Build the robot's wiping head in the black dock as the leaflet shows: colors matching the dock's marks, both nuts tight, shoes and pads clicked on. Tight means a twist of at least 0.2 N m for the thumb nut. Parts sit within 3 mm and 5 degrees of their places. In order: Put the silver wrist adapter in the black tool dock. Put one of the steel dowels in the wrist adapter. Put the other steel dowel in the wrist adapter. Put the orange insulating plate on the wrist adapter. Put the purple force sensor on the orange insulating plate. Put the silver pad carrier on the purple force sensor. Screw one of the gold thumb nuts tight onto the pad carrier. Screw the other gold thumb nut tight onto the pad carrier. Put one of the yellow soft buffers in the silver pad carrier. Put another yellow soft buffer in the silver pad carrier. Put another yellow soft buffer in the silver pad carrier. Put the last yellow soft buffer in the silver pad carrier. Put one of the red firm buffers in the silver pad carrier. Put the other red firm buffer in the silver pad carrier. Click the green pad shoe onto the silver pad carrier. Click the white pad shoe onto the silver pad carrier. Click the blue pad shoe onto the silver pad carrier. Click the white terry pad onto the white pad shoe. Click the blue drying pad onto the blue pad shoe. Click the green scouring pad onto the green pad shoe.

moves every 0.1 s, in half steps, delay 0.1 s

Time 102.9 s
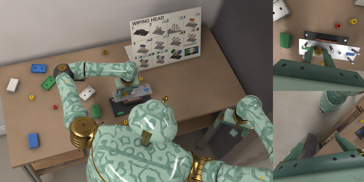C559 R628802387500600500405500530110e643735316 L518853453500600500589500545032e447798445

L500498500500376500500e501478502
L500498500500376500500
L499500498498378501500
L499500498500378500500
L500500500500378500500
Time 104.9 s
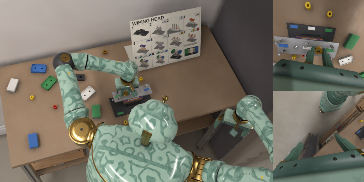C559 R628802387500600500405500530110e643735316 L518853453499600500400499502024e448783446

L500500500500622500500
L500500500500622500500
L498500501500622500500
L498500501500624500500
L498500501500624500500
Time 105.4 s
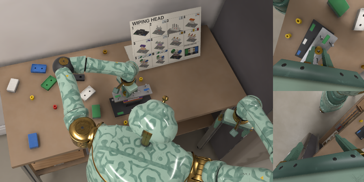C559 R628802387500600500405499530110e643735316 L519853453500600500467500594024e447790446

L498500501500622500500
L496500502500622500500
L497500503500622500500
L497500503500622500500
L497500503502622499500
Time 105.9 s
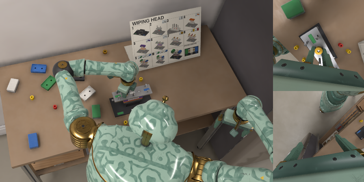C559 R628802387500600500405499530110e643735316 L518853453500600499569501572024e447797445

L497500503502624499500
L500500504503624501500
L500500504503622501500e503532497
L500500504502622499500
L500500504502624499500
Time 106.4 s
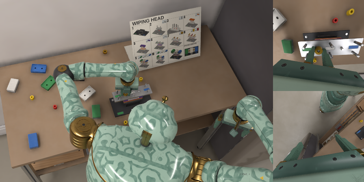C559 R628802387500600500405500530110e643735316 L518853453500600499598500482024e447804444

L502500504502624499500
L500500500500476500500
hold
hold
L498498501500494500500
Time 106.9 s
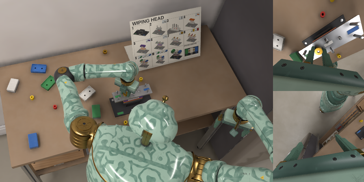C559 R628802387500600500405499530110e643735316 L518853453500600499591500459025e447805444

hold
L498498501500502500500
L498498501500520500500
L499498498500540500500
L499498498500552500500
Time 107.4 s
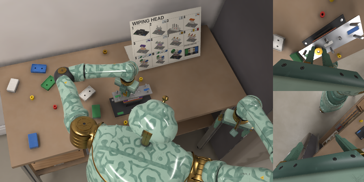C559 R628802387500600500405500530110e643735316 L518853453500600499585500447025e447805444

L499498498500556500500
L499498498500558500500
L500500500500552500500
L500500500499532498500
hold
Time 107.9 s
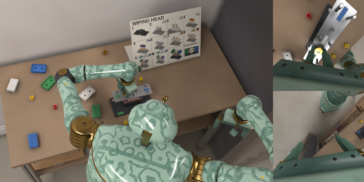C559 R628802387500600500405500530110e643735316 L518853453499600499555499416025e448808444

hold
L497500499500500500500
hold
L497500499500504500500
L499500498500522500500
L499500498500534500500
L500500500500526500500
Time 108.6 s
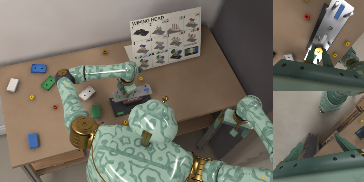C559 R628802387500600500405500530110e643735316 L518853453500600499546499411025e448809443

L500500500500512500500
hold
hold
hold
L500500500500502500510
L500500500500502500509
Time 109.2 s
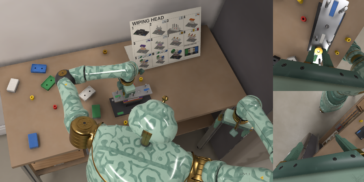C559 R628802387500600500405500530110e643735316 L518853453499600499540499408024e448809443

hold
hold
L499498498
L499480498
L500454500e500474506
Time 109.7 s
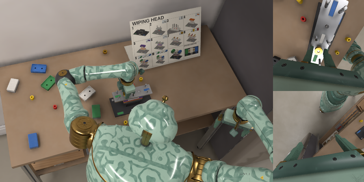C559 R628802387500600500405500530110e643735316 L518852453499600499539499408033e448809444

L494446511500486500500
L486460529499464503500
L482482546495446504500
L482498551495440504514
L482508551495438504500
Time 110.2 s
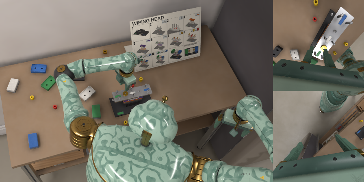C559 R628802387500600500405500530110e643735316 L515844461498600496567499426035e447801445

L480510547495436504500
L481510544495436504500
L483512544495436504500
L486512540496436502500
L486512540496436502500
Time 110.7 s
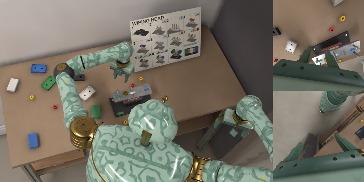C559 R628802387500600500405500530110e643735316 L510847473499599490597499475047e447799445

L485512538494436500500
L487512538494434500500
L489512537496434500500
L490512539496436500500
L489512537495436498500
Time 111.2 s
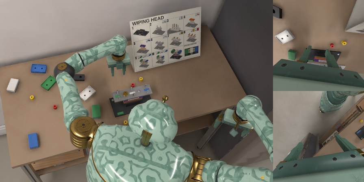C559 R628802387500600500405500530110e643735316 L507851483505599486594500533047e448798445

L489512537494434496500
L487512538496434495500
L488510539496434495500
L490510539496434495500
L490512539496434495500
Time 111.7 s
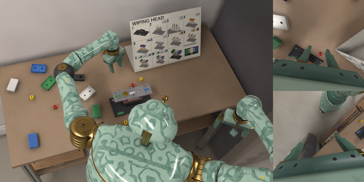C559 R628802387500600500405500530110e643735316 L504854493517598488559500581047e447799445

L490512539498436494500
L489510541498434494500
L487510542500434494500
L487510542500434494500
L487512542500436494500
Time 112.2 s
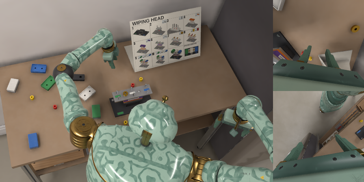C559 R628802387500600500405500530110e643735316 L501857504526596499503500600047e446800445

L486512545500434496500
L486512545502436495500
L485512547504436494500
L483512548504436494500
L483512548504436494500e509498507
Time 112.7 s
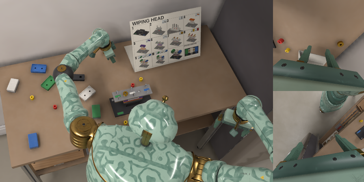C559 R628802387500600500405500530110e643735316 L497861516527595516447500585047e447802445

L482512551505436496500e514494507
L481512553505436496500
L479514554505438496500
L478514552506442498500
L480512547504452498500
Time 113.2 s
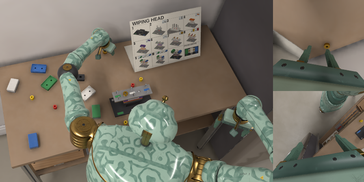C559 R628802387500600500405500530110e643735316 L492865529516593532410501544047e453802447

L485510536504464498500
L492506523504480500500
L497502508503492501500
hold
L500498500
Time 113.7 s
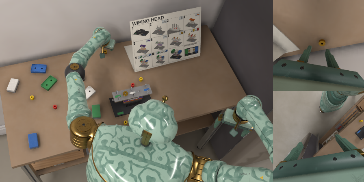C559 R628802387500600500405500530110e643735316 L490866535511593536404501527047e459803448

hold
hold
L495510498
L486526497
L484538498501498502500
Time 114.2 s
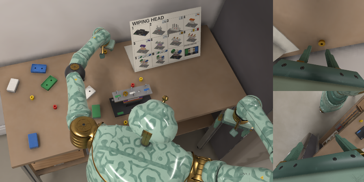C559 R628802387500600500405500530110e643735316 L488870534510593536404500527047e459804448

L488540498
L497530499
hold
hold
L497498499500500500460
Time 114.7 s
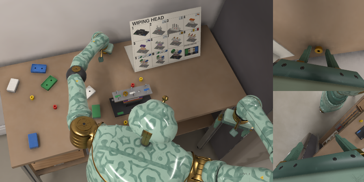C559 R628802387500600500405500530110e643735316 L487875534510593536404500526047e460807448

L497498499500500500460
L499500498500500500460
L500500500500500500490
L500500500500500500490
L500500500500500500490
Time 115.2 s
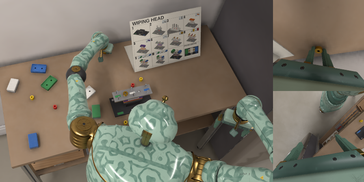C559 R628802387500600500405500530110e643735316 L487875534510593536404500526024e460807448

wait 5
L501496497
L507476491
L517454482
L539444458500498500500e457460496
L561448432e457458494
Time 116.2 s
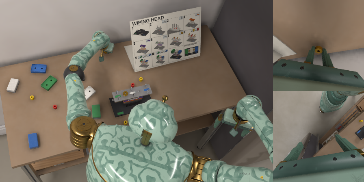C559 R628802387500600500405500530110e643735316 L491867531509592537403499526024e454802447

L574458416497498499500e465464493
L579464412497498499500
L581468411497498499500
L582466410498496501500
L578468406
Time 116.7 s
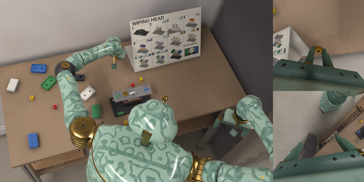C559 R628802387500600500405500530110e643735316 L509859511509592537403500524024e449795446

L573468403498496501500
L567468399
L561468395497498499500e525466507
L553470390497498499500
L547470388498496501500
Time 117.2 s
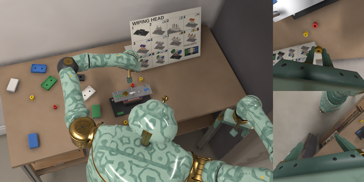C559 R628802387500600500405500530110e643735316 L526851486508593537402500521024e454787448

L542474390
L538478398498498501500
L527494422
L518508448
L509510475
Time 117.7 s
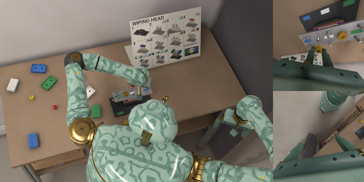C559 R628802387500600500405500530110e643735316 L536846462507593537402500519024e462781449

L504504490500500500500
hold
hold
hold
L498500501
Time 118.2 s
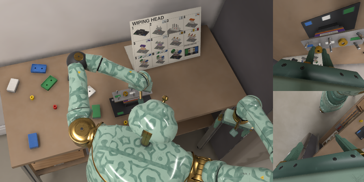C559 R628802387500600500405500530110e643735316 L537847460507593537402500519024e463781449

hold
L497504499
L499506498500496500500
L500506500500484500500
L500504500500470500500
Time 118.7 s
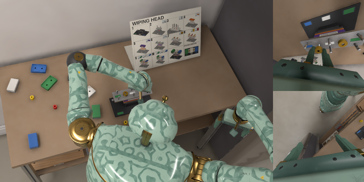C559 R628802387500600500405500530110e643735316 L536849460505593537401500514024e464781449

L499502498500462500500
L499502498500458500500
L498502501500458500500
L498502501500460500500
L500502500500466500500
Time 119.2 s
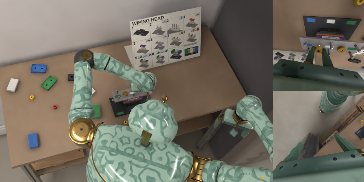C559 R628802387500600500405500530110e643735316 L536849460492593536402500478024e472777450

L500502500500470500500
L500502500502482499500
L500502500
hold
L500504500
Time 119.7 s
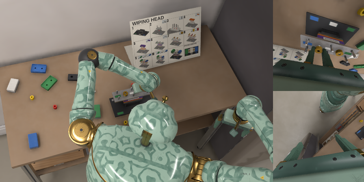C559 R628802387500600500405500530110e643735316 L536850460487593535407500464024e476775449

L500504500
L500504500
hold
hold
L500500500
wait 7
L500500500500500500510
L500500500500500500508
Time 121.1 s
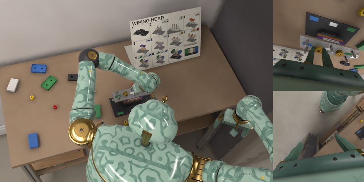C559 R628802387500600500405500530110e643735316 L536851460487593535406500465024e476775449

hold
hold
L499500498497500499500
L499502498485500495500
L500506500472500490500
